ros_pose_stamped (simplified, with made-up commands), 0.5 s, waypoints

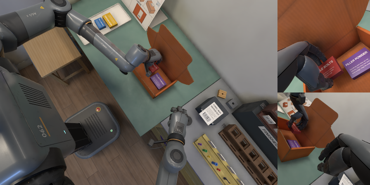R 511 -246 944, 34 23 -91, 74 53 41, 7, tips 16 35 124, 24 58 125, 6 58 125, -14 59 121. L 601 31 876, 0 1 -100, -100 -2 0, 44, tips 17 -15 124, 26 -76 124, 6 -76 124, -15 -75 121. Base. Camera 317 -180 1595, 18 16 -97, 82 -56 6
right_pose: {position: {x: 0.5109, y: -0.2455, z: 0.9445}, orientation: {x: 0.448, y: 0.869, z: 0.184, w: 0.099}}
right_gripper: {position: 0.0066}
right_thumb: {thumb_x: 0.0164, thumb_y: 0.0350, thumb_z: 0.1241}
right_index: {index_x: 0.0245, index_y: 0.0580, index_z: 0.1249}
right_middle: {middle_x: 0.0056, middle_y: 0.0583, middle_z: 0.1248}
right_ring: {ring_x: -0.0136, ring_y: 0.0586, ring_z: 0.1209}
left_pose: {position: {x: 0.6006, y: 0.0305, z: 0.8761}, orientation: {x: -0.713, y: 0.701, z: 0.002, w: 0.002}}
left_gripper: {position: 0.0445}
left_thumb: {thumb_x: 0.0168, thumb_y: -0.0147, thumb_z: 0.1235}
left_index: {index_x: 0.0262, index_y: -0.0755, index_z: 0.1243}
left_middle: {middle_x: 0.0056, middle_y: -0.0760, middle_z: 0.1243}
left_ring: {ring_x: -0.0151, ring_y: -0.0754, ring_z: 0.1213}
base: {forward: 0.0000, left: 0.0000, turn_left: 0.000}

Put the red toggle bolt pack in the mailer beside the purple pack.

right_pose: {position: {x: 0.5114, y: -0.2450, z: 0.9443}, orientation: {x: 0.448, y: 0.869, z: 0.184, w: 0.099}}
right_gripper: {position: 0.0067}
right_thumb: {thumb_x: 0.0167, thumb_y: 0.0346, thumb_z: 0.1245}
right_index: {index_x: 0.0247, index_y: 0.0567, index_z: 0.1242}
right_middle: {middle_x: 0.0056, middle_y: 0.0574, middle_z: 0.1239}
right_ring: {ring_x: -0.0137, ring_y: 0.0591, ring_z: 0.1209}
left_pose: {position: {x: 0.5997, y: 0.0441, z: 0.8112}, orientation: {x: -0.713, y: 0.701, z: 0.000, w: 0.002}}
left_gripper: {position: 0.0296}
left_thumb: {thumb_x: 0.0179, thumb_y: -0.0250, thumb_z: 0.1226}
left_index: {index_x: 0.0252, index_y: -0.0698, index_z: 0.1234}
left_middle: {middle_x: 0.0056, middle_y: -0.0739, middle_z: 0.1239}
left_ring: {ring_x: -0.0150, ring_y: -0.0735, ring_z: 0.1211}
base: {forward: -0.0001, left: 0.0000, turn_left: 0.000}
